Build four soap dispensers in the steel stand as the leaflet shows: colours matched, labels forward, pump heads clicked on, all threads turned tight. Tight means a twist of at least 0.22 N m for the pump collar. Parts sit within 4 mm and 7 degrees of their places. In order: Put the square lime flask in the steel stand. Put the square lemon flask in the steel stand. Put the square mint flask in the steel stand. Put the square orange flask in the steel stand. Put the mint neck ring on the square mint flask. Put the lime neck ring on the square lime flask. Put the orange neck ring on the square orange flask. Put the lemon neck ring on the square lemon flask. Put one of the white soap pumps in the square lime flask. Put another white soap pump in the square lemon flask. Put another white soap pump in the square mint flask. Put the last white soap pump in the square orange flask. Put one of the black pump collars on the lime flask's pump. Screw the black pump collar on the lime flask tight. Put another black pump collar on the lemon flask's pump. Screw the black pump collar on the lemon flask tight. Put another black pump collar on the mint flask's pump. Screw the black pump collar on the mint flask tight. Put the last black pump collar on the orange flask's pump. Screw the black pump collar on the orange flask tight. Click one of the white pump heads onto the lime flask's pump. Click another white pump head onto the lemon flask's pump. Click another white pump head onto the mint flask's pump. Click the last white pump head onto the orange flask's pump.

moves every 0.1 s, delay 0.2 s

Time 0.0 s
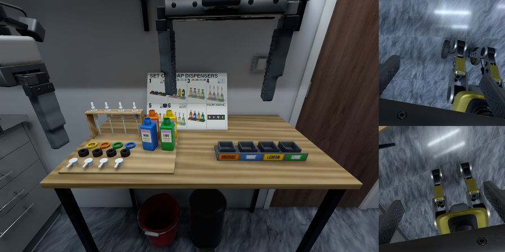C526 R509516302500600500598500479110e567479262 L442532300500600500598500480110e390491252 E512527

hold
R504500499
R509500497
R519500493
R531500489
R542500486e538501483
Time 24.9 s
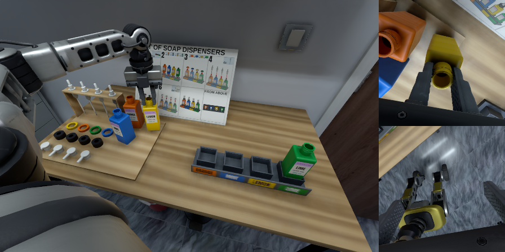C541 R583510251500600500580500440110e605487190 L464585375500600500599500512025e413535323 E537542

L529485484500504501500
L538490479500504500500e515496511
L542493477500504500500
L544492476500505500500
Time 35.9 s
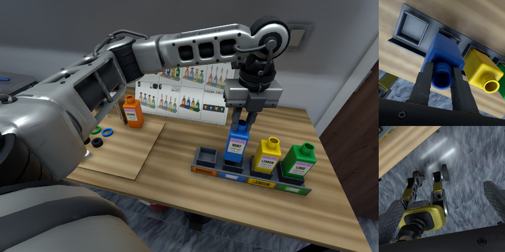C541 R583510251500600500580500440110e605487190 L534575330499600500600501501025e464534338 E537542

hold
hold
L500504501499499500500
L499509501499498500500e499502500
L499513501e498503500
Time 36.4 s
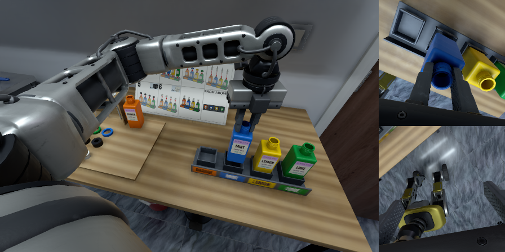C541 R583510251500600500580500440110e605487190 L536575329500600500600500501025e466534338 E537542

L500514500500499500500e499504500
L500515500
L500514500
L500512500
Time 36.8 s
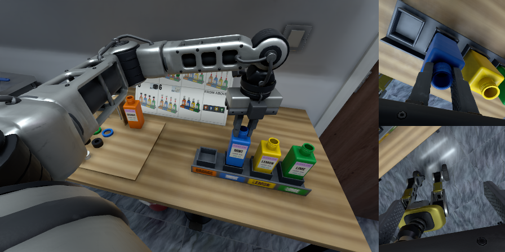C541 R583510251500600500580500440110e605487190 L536580329500600500600500503025e465536338 E537542

L500509500
L500505500
hold
hold
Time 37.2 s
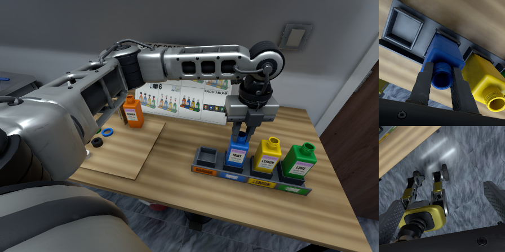C541 R583510251500600500580500440110e605487190 L536585330500600500600500504025e465538338 E537542

L500501500500500500520
hold
hold
hold
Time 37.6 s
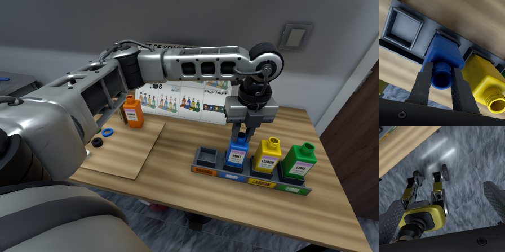C541 R583510251500600500580500440110e605487190 L536586330500600500600500504026e465538338 E537542

L500496500
L500491500
L499483501
L496475502
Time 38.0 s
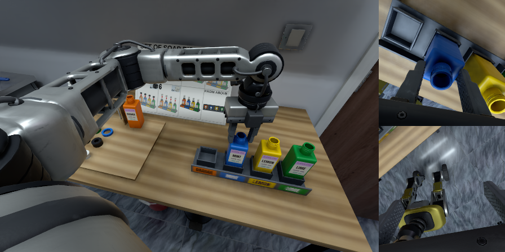C541 R583510251500600500580500440110e605487190 L536586329500600500600500504045e465538338 E537542

L487476507
L476484514500499500500
L465493520
L458498523500499500500
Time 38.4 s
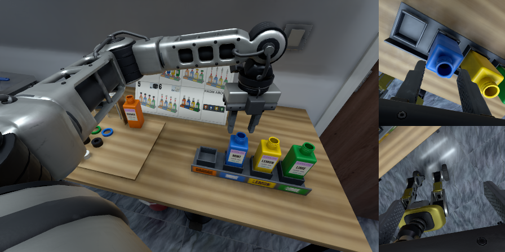C541 R583510251500600500580500440110e605487190 L533577331500600500600500504045e462534338 E537542

L455500525500499500500
L455501525500499500500
L455501525500499501500
L454501525500498501500
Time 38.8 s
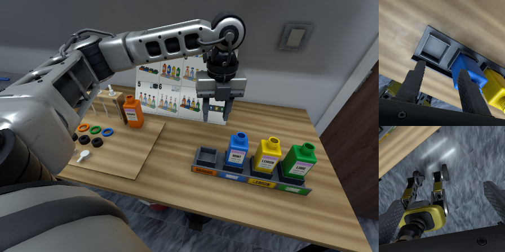C541 R583510251500600500580500440110e605487190 L518575339500600500600500505045e445534337 E537542

L454501525
L455501526500499500500
L455501526500499500500
L454501525500499501500
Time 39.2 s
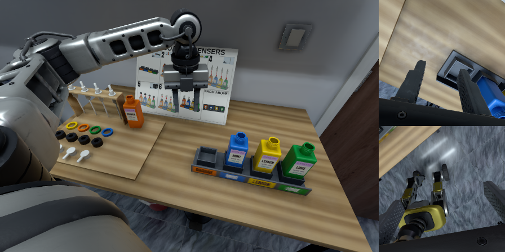C541 R583510251500600500580500440110e605487190 L495575352500600500600500507045e427534332 E537542

L454500525500498501500
L455500525
L455501525500499500500
L455501526
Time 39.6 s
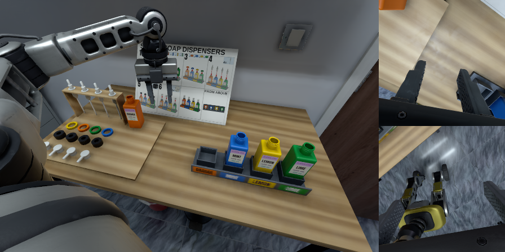C541 R583510251500600500580500440110e605487190 L475575363500600500600500509045e415533325 E537542

L457500524501499500500
L462500521501498500500
L470500517
L481501511
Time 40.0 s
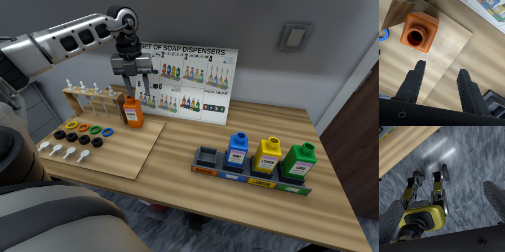C541 R583510251500600500580500440110e605487190 L457576373500600499599500510045e409533320 E537542

L490501505
L496500502
hold
hold
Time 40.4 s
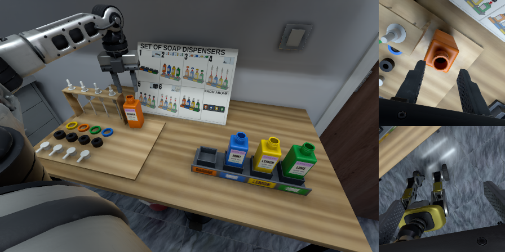C541 R583510251500600500580500440110e605487190 L445576379501600500599499512045e407533319 E537542

hold
hold
L501506500
L501512499
L500518499
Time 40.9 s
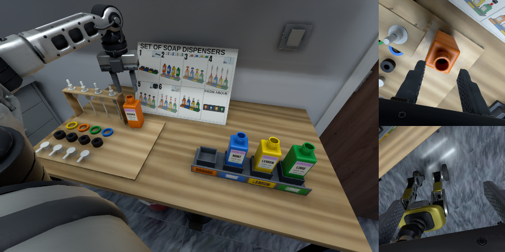C541 R583510251500600500580500440110e605487190 L445576379500600500599500512045e407533319 E537542

L500520500
L500518500
L500514499
L500508499
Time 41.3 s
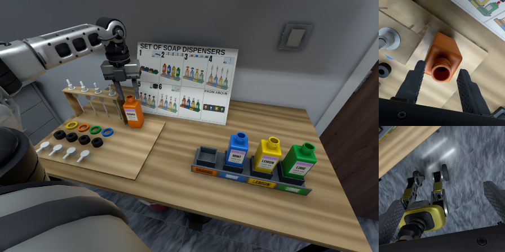C541 R583510251500600500580500440110e605487190 L445583379500600500599500512045e407534318 E537542

hold
hold
L500500500500500500469
hold
hold
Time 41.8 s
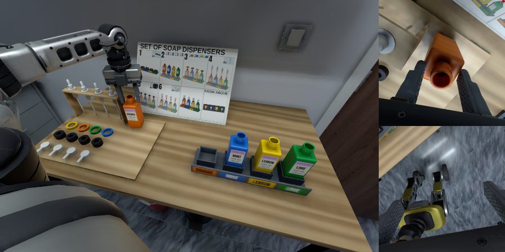C541 R583510251500600500580500440110e605487190 L445587379500600500599500512045e406534318 E537542

hold
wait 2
L500494500
L502489499
L509484495
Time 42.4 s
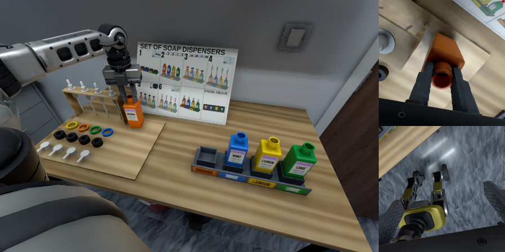C541 R583510251500600500580500440110e605487190 L445587379500600500599500512025e406534318 E537542

L517483489500501500500
L528487482500502500500
L536492477500502500500e505497506
L541494474499502500500e509498509
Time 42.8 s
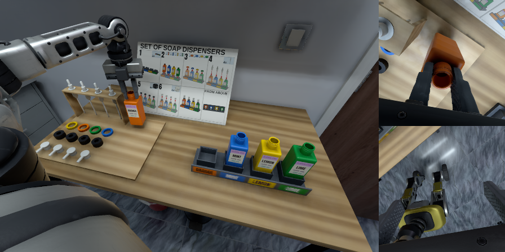C541 R583510251500600500580500440110e605487190 L449581376500600500599500511025e407533318 E537542

L542494472499502500500e510499511
L542495472500503500500e514500511
L542494473e517500513
L542494473499502500500e521500515
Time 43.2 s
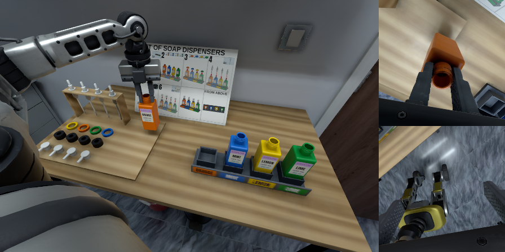C541 R583510251500600500580500440110e605487190 L467578365500600500600500508025e410533321 E537542

L542495473499503500500
L543496473500503500500
L543497473500503499500
L542498472
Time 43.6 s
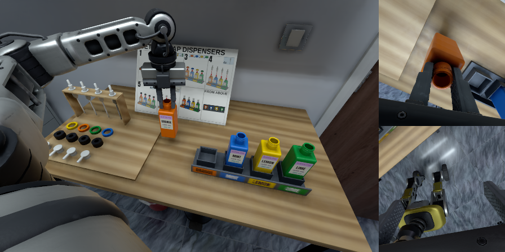C541 R583510251500600500580500440110e605487190 L485575353499600500600501504025e419533328 E537542

L541500473500502500500
L538502476500502500500
L532503480500502500500e528499508
L522502486
